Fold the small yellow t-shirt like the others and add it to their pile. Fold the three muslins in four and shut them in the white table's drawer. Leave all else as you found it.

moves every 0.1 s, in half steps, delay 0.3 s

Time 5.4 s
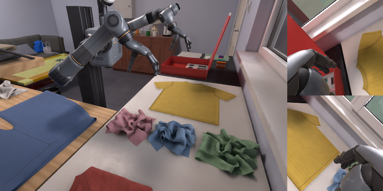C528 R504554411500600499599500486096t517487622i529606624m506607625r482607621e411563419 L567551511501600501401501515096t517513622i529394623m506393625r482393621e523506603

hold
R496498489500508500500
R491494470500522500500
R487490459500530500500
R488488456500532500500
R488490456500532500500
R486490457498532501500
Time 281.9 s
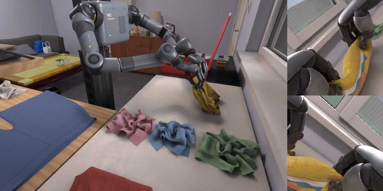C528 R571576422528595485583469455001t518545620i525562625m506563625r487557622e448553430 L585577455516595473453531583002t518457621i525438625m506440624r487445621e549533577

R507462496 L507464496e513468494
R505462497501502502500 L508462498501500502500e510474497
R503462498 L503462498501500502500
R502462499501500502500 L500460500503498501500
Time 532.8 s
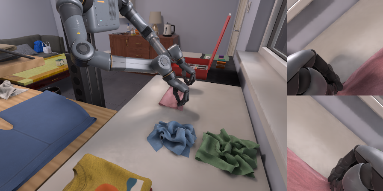C528 R552600418500600500592500460000t516546620i524555624m506555624r487550621e441538413 L576601477500600500411500545000t513449619i524452622m506442625r487450621e514534568

L498506501
hold
hold
hold
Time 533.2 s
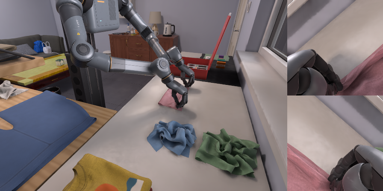C528 R551603418500600500592500460000t516546620i524555624m506555624r487550621e441539414 L576603478501600500411501546000t513449619i524452622m506442625r487450621e514535568

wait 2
Ri499482492 L499502503501500502500t508478488
R498500501t504518491i499487494m500494497r500502500 Lt506486493i499508496m500510495r500498500
Rt502501499i500497498m500500499r499506500 L498500501500498500500t504503501i500497501m500504498r499494500
R498498501502500499500t501490503i500503501m500504501r499508500 Lt502513504i501491502m500501499r499493500
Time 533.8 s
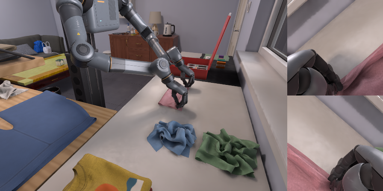C528 R551603418500600500592500460000t516546620i524555624m506555624r487550621e441539414 L575603478500600500411500546000t513449619i524452622m506441625r487450621e514535568

Rt501485503i501507501m500507501r499508500 L498500501t502519504i501487502m500497499r499492500e505496504
R498498501t501486503i500505501m500505501 L498500501499500503500t504516504i501489502m500499499r500496500
Rt500491501i501505500m500505500r500505500 Lt503511502i501488502m500495500r499494500
Rt500496500 L499498498500500500500i501491501
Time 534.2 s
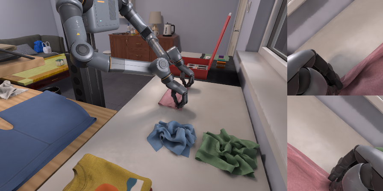C528 R551602419500600500592500460003t517538623i525558624m506559624r486558621e440539414 L575604478500600500411500545000t514459622i524444624m506442625r487443621e514535568

Rt500499500 Lt500502500i500496500
Rt500499500i500502500m500502500r500503500 Lt500501500m500498500r500497500
L498500501t500501500i500502500m500498500
R498500501t500497500i500503500m500503500r500503500 Lt500503500i500501500m500497500r500497500
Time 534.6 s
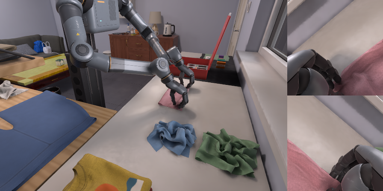C528 R551602419500600500592500460016t517530623i525563624m506563624r486563621e440539414 L575603478499600500410499545018t517470624i525433625m506437625r486437621e514534569

L498498501
Li500499500
Lr500499500
Rt500498500i500502500m500502500r500502500 Lt500502500i500498500m500498500r500498500
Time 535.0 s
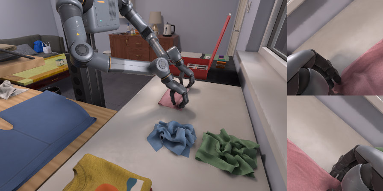C528 R551602419500600500592500460022t517528624i525566624m506566624r486566621e440539414 L575603478499600500411499545021t517472624i525434625m506434625r486434621e514534569

hold
R498498501
L498500501
Rt500498500i500502500m500502500r500502500 Lt500502500i500498500m500498500r500498500
hold
Lt500502500
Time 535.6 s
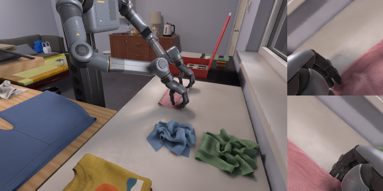C528 R551602419500600500592500460026t517525624i525568624m506568624r486568621e440539414 L575603478499600500411499545026t517474624i525432625m506432625r486432621e514534569

hold
R498500501t500498500i500502500m500502500r500502500 Lt500502500i500498500m500498500r500498500
L498498501t500502500
hold
hold
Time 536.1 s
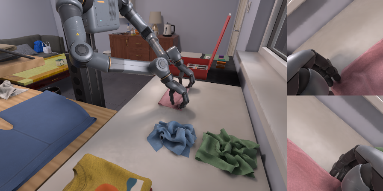C528 R550602419500600500592500460030t517524624i526570624m506571624r485570621e440539414 L574603478499600500411499545030t517476624i526430625m506430625r485430621e514534569

R500498500 L500498500
R497490499 L498490501
R496480500 L497482502
R497478502 L497478502
R497478502 L497476502
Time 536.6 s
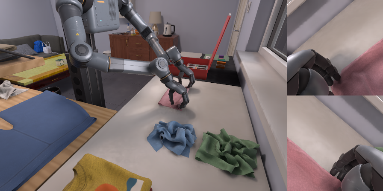C528 R550602419500600500592500460033t517522624i526572624m506572624r485572621e439539413 L574603478499600500411499545033t517478624i526429625m506428625r485428621e514534570

R497478502e498492489 L496476500
R496476500e496490489 L497478502
R489472497e490492487 L493474509
R479470496e482494485 L491470517
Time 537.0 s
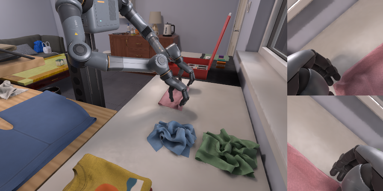C528 R549597419500600500592500460033t517522624i526572624m506572624r485572621e438538411 L573598479499600500410499545033t517478624i526428625m506428625r485428621e515533572

R476468496e478492483 L491468520
R476468496500502500500 L492466521
R477470493 L491468520
R477470493 L491470520
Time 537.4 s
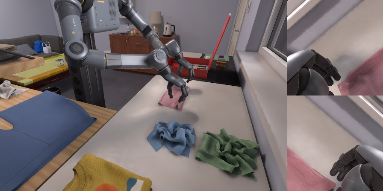C528 R546591419500600500592500460033t517522624i526572624m506572624r485572621e434536408 L572592481499600500410499544033t517478624i526428625m506428625r485428621e515531576

R477468493 L494468520
R477468493 L492468521
R476468496 L491468520
R478470495 L492470519
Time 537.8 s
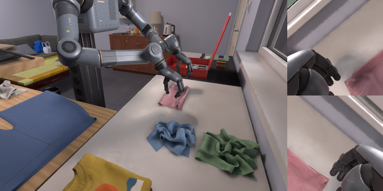C528 R541584418501600500591499459033t517522624i526572624m506572624r485572621e429534405 L570585486499600500410499545033t517478624i526428625m506428625r485428621e514529582

R486482497 L495482510
hold
hold
hold
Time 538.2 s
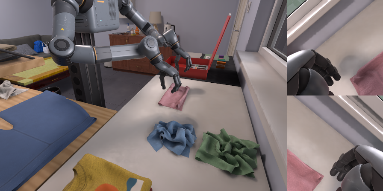C528 R536577417501600500591499459033t517522624i526572624m506572624r485572621e425532403 L568578490499600500410499545033t517478624i526428625m506428625r485428621e514527586

hold
R498514515501498502500 L486514492
R493528530501496502500 L472528484501502502500
R490534534501496502500 L468534482e496514489
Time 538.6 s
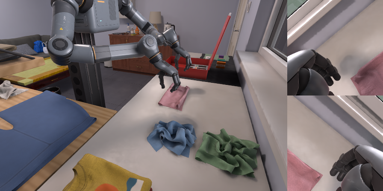C528 R536577417500600500591500459033t517522624i526572624m506572624r485572621e426532403 L568578490499600500410499545033t517478624i526428625m506428625r485428621e514527586

R490534534501496502500 L468534482501500502500e494512487
R491534536502496503500 L468532482501500502500
R491532536502496503500 L468532482501502502500
R490534534499496503500 L468534482
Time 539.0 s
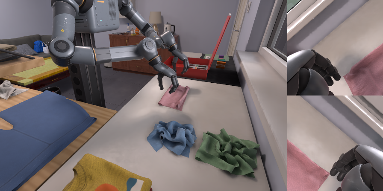C528 R535583422499600501592501462033t517522624i526572624m506572624r485572621e425535406 L563584487498600501411498545033t517478624i526428625m506428625r485428621e513530584

R490534534499496503500 L471534483501502502500
R491532536502496503500 L468534482
R492532533e503508510 L471532483501500502500
R495526519501498502500e503506505 L481524488
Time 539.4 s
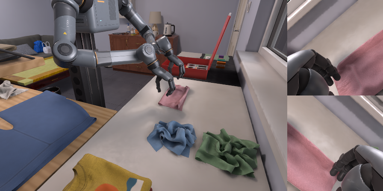C528 R533591430496600501593504465033t517522624i526572624m506572624r485572621e426538409 L556591483497600502411497546033t517478624i526428625m506428625r485428621e510534580

R499518505e500504504 L493518497
R500514500 L500516500
R500514500 L500516500
R498516501 L501516502
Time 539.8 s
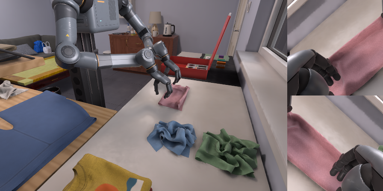C528 R531597435495600502594506466033t517522624i526572624m506572624r485572621e426540411 L551598480496600503412495546033t517478624i526428625m506428625r485428621e508537578

R498516501 L500514500
R500514500 L497514499
R500514500 L498514501
L501508502
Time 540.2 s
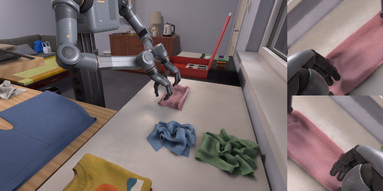C528 R531600436495600502594506466033t517522624i526572624m506572624r485572621e426541412 L551601480496600503412495546033t517478624i526428625m506428625r485428621e507537577

R500502500
hold
hold
R497500502 L496500500
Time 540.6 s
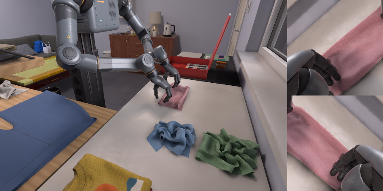C528 R531603435495600502594506466033t517522624i526572624m506572624r485572621e426541413 L551603480496600502412495546033t517478624i526428625m506428625r485428621e507538577

R492500502 L492500502
R489500504 L489500504
R489498504 L489500504
R489500504 L490500503
R490500503 L491500505499500503500
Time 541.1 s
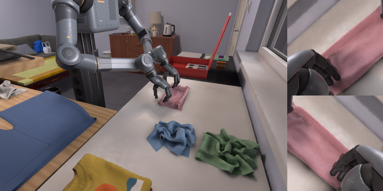C528 R530603436495600502594506466033t517522624i526572624m506572624r485572621e425541413 L549603481496600502412495546033t517478624i526428625m506428625r485428621e506538577

R490500503 L491500505
R490500503499500498500 L490500503500500500500
R489500504 L489500504
R489500504 L489498504
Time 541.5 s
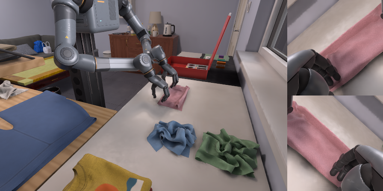C528 R528603437495600502594506467033t517522624i526572624m506572624r485572621e423541413 L547603482495600502412495546033t517478624i526428625m506428625r485428621e505538579

R490500503 L490498503
R490500503 L491500505
R489500504 L491502505
R489500504 L490500503e501496506
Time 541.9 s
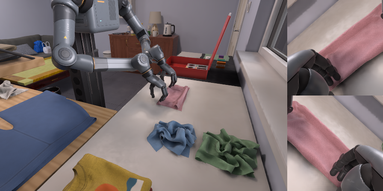C528 R526603438496600501594505467033t517522624i526572624m506572624r485572621e421541413 L545603482496600502412495546033t517478624i526428625m506428625r485428621e504539580

R491500505 L490500503
R491500505 L490500503
hold
L498498501
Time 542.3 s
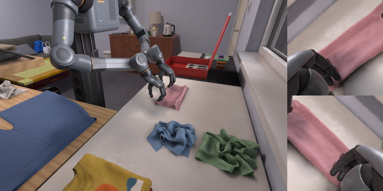C528 R523603439496600501594505466033t517522624i526572624m506572624r485572621e419541413 L543603483496600502412495546033t517478624i526428625m506428625r485428621e504538581

hold
hold
R499496498499502494500 L502496503497500495500
R495490496496502486500 L501492506493498488500
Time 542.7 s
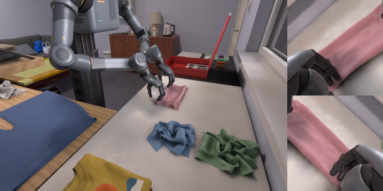C528 R523603439496600501594505467033t517522624i526572624m506572624r485572621e418541413 L542603484495600502412495546033t517478624i526428625m506428625r485428621e503538582

R495488496495502484500 L500492507493498485500
R495490496495502484500e478498499 L501492509493498485500
R495490496495502484500 L501492509493498485500
R497492495494502487500 L502492508493500485500
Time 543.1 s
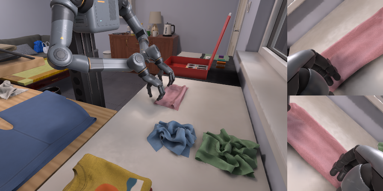C528 R522601438503600499594497465033t517522624i526572624m506572624r485572621e414542414 L543602485503600499411503546033t517478624i526428625m506428625r485428621e501539584

R502494496498500492500 L505494501495500491500
R509498495 L510498497
R513500494 L512500493
R511502496500500500500 L511502496
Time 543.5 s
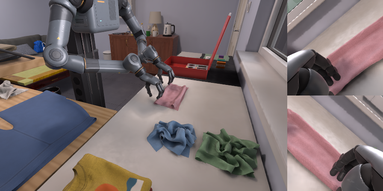C528 R522599437513599496593487465033t517522624i526572624m506572624r485572621e411542414 L544600486512599494412513545033t517478624i526428625m506428625r485428621e498539587

R506504499 L506504499
R502506499 L502506499
R500508500 L500508500
R500510500 L500510500
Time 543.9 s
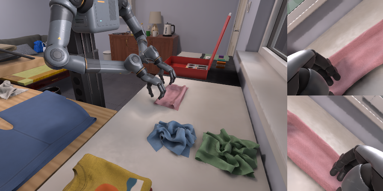C528 R525600436513599496593487465033t517522624i526572624m506572624r485572621e412542414 L546601485512599494412513545033t517478624i526428625m506428625r485428621e499539586

R500510500 L500512500
R500510500 L500510500
R498506501
hold
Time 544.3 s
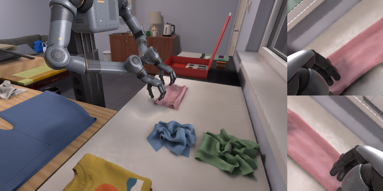C528 R525602436513599495593486465033t517522624i526572624m506572624r485572621e413542415 L546603485512599494412513545033t517478624i526428625m506428625r485428621e499540585

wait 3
R500502500 L500502500
L500504500
R500502500
R502504499 L500502500
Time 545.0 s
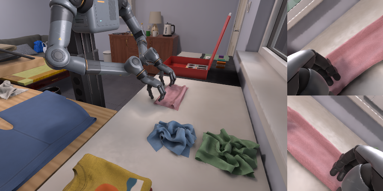C528 R524603436513599496593486465033t517522624i526572624m506572624r485572621e413542415 L546604485512599494412513545033t517478624i526428625m506428625r485428621e498540585

L500502500
R500504500 L500504500
hold
Lt500501500
